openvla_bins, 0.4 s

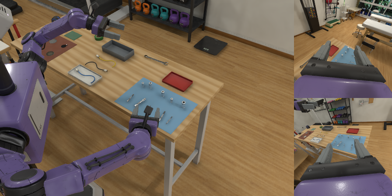R 0 50 1024, 13 -47 87, 99 12 -8, 69. L -129 -312 1280, 96 28 5, -18 71 -68, 75. Camera 1030, -3 -71 -70

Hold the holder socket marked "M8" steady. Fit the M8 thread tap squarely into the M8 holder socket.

146 117 196 107 133 140 152 165 171 170 128 110 137 168
